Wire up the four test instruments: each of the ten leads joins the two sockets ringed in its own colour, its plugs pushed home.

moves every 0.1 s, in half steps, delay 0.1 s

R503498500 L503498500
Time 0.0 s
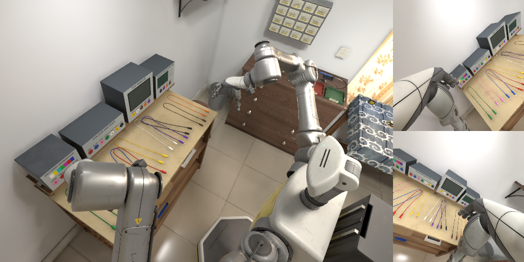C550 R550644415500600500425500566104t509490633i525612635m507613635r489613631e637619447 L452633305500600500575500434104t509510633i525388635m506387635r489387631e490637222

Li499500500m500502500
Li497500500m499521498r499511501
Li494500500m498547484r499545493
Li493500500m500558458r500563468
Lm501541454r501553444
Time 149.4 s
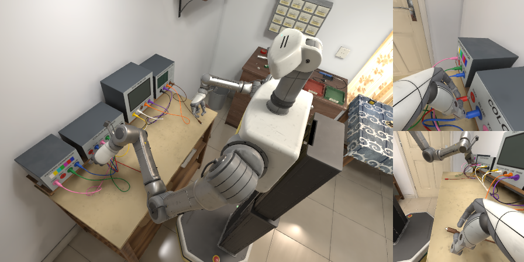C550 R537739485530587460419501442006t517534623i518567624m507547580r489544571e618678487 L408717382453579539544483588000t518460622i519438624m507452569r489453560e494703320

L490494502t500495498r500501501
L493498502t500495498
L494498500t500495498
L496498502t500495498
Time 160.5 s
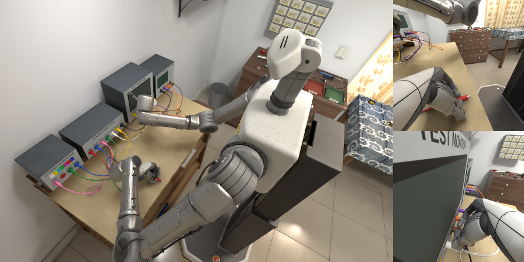C550 R449716467458588520551505586000t518542623i519565623m507548568r489546561e541695431 L480747371546587481465498406000t518460623i519437624m507453580r489457571e476684279

R506496500t499491499i499507500m500499506r500498505 L503484500t501490496i502510495
R508488497t498491499i498508500m500498508r500499506 L490460496501486501500t501489496m500500496r500500497
R513476495t499496500m499498508r500499506 L469428489500460503500t501491497i501508497m500500497r500500497e513480440
R521466490500494500500t500500501i500500501m499500506r500499505 L450414480500434506500t500492497i500507497m500500497r500500497
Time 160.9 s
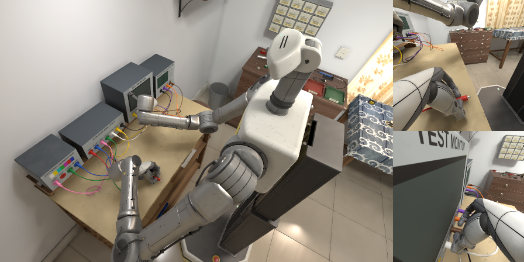C550 R450715466458589520551505586010t517533622i518572623m507547574r489545566e541696431 L478741370547587485472498404000t518459622i520438623m507453575r489457567e477681273

R532460487499484501500t500502500i500497500m499501504r500498504 L436420472499418510500t501491497i501508497m500500497r500499497
R539462485500476503500i500495500m500501503r500499503 L427432469499410513500t501490496i502509495m500500497r500499497
R544468486499468504500e553524526 L424442469496406513500t501489496i502510495m500500497r500499497e571510438
R545476485499462504500i500496500e562526531 L426452471495404511500t501489495m500500497r500499497e581538467
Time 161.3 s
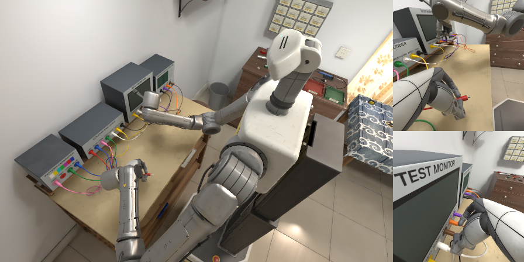C550 R456707463455588514539505592008t517534622i518570623m507547579r489543571e549700434 L463726366541590510530497405000t518459622i520438623m507453571r489456563e488678255

R546480486499456504500e567526531 L426460471493400510500t501489495m500499498e582560498
R546482486497452506500e571524532 L426466471493400507500t501489495m500499498r500499498e576572528
R548482485497450506500i500499500e577518543 L424472469496400504500t501489496m500499499r500498499e561576555
R552484483496446504500e583510557 L421476469499398501500t501489496m500499499
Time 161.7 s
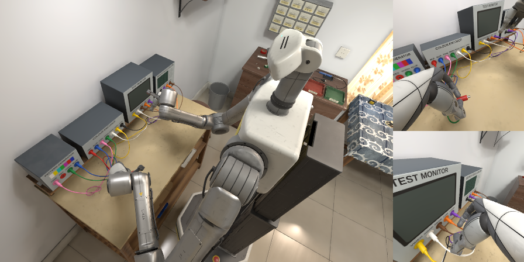C550 R465703459449586497508508599007t517534622i518567624m507547580r489544571e565705442 L446718360522593529585496447000t518459622i519438623m507452568r489454560e503691259

R553488485494444506500e588506559 L421480469500398500500t501489496
R556488485493442504500e589502555 L420484471503398500500t501489495
R556490485493440504500e588496553 L420488471507400501500t501489495
R558490483493442504500e586488555 L416490472507400504500t501489495
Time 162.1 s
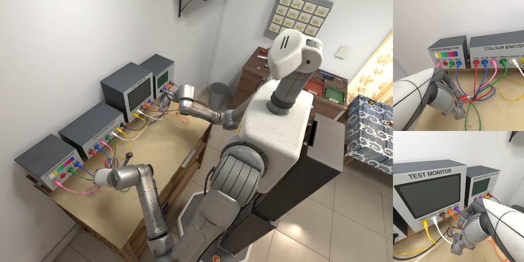C550 R476700454453584474467510594006t517534622i518567624m507547580r489544571e583706453 L428714354498592540598495517000t518459622i519438623m507451568r489453560e507703278

R559492484494444503500 L412494474507402504500t501489495
R559492484493450502500 L405500478506406506500t501489495e458508623
R556494485493462502500 L399508484503412506500t501489495e442490616
R545496488496474502500 L404512494502430504500t501489496e436478599
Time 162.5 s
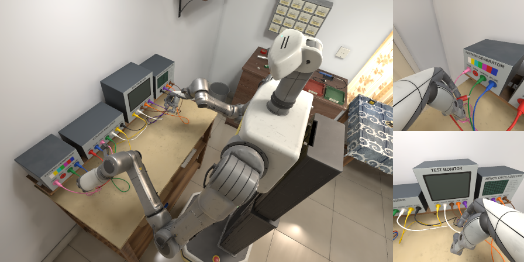C550 R489699450465582455434513574006t517534622i518567624m507547580r489544571e600702463 L408713348470589534567494574000t518459622i519438623m507451568r489453560e499706302

R530498492497488500500 L415516505500460503500t501489496e441474568
R515498495 L439514508499484501500t501489495e458478538
R508498497 L469508506499494501500t501488495e476486519
R504498498 L490502504t501488495
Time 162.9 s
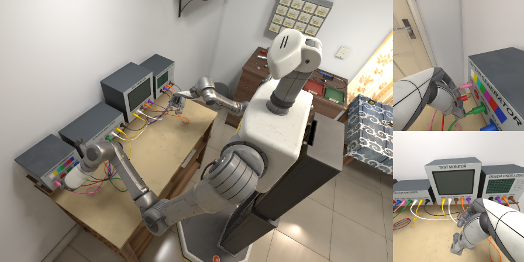C550 R494698448468581451429513569006t517534622i518567624m507547580r489544571e605701464 L391716348461588526545494589000t518459622i519438623m507451568r489453560e491701312

Lt500490496i501509496
L501500501t500494498i501505498
Lt500495498i501504498
Lt500495498r500501500
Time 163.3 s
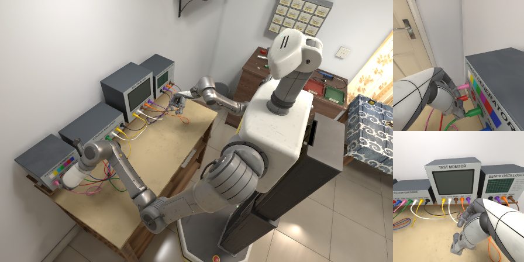C550 R494698448468581451429514569006t517534622i518567624m507547580r489544571e605701464 L391716349460588525545495589000t518459623i519438623m507451568r489453560e490701312

Lt500495498m500500501
Lt500495498r500501501
R500498497 L501498496
hold
hold
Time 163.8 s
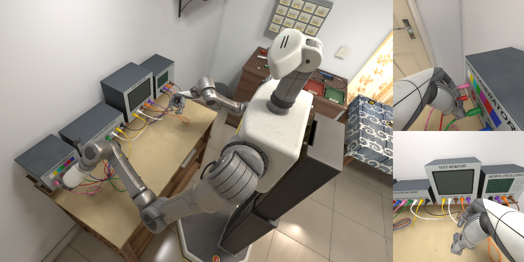C550 R494698448468581451429514569006t517534622i518567624m507547580r489544571e604701464 L391716349460588525545495589000t518459622i519438623m507451569r489454561e490701312

hold
L497498503499502499500
L492500506499504499500
L489500506
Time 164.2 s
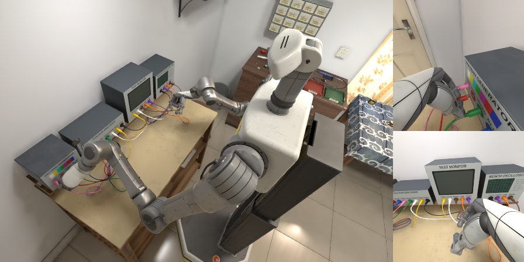C550 R494698448468581451429514569006t517534622i518567624m507547580r489544571e604701464 L390716349461589525546495589000t518459622i519438623m507451569r489454561e490701312

L492498503
L494496503
L496496504
L497498503t500494498
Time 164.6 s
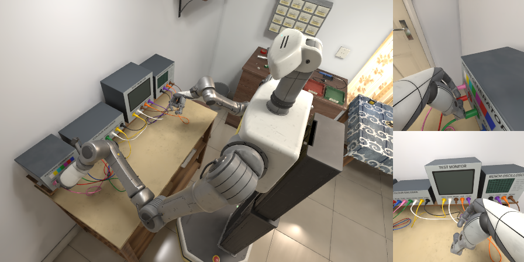C550 R494698448468581451429514569006t517534622i518567624m507547580r489544571e604701464 L388716350461589525546495589000t518460622i519438623m507451569r489454561e488700313

Lt500493497i501506497
Lt500492497i501507497m500500499r500499499
Lt500491496i501508496
Lt501486494i503513494m499500500
L499498501t502474486i505523485m500500502r500501501
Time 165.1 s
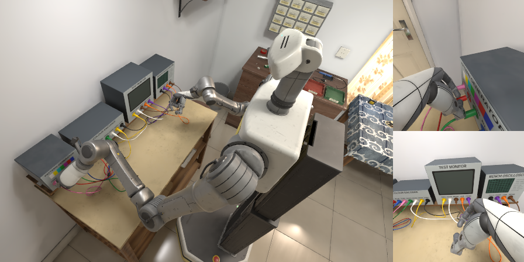C550 R494698448468581451429514569006t517534622i518567624m507547580r489544571e604701464 L388716350461589525546495589000t518460622i519438623m507451568r489453560e488700313

L496500502t505463476i508533473
L494500503t505462476i507534472m501500500
L493500504t505462475m500500499
L490500504t505462476r500499499
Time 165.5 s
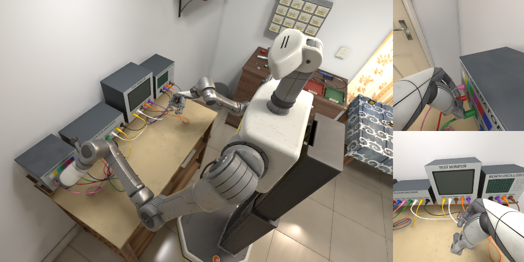C550 R494698448468581451429514569006t517534622i518567624m507547580r489544571e604701464 L388716351461589525546495589000t518458622i519438623m507451569r489454561e488699314

L487500505t505462475
L486500506t505462475m500500499
L486502506t505463475
L486502506t505463475
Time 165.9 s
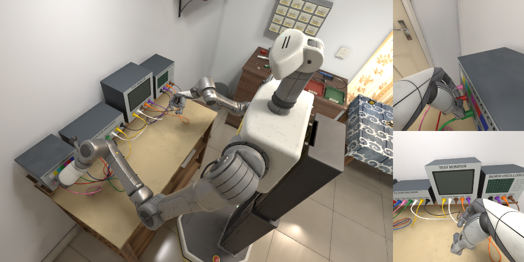C550 R494698448468581451429514569006t517534622i518567624m507547580r489544571e604701464 L386716352461589525546495589000t518458623i519438623m507451568r489453560e486699315

L487500505t505463475
L493498502t506463475
R499500499 L497498500t506463475
L499498499t506463475
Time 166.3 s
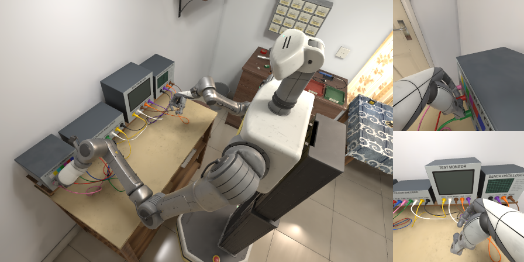C550 R495698448468581451429514569006t517534622i518567624m507547580r489544571e604701464 L386717352462589525546495589000t518458623i519438623m507451568r489453560e486699315

Lt506463475
Lt506463475
Lt506463475
Lt504471482i507529480
L499500499t501489496i502511495
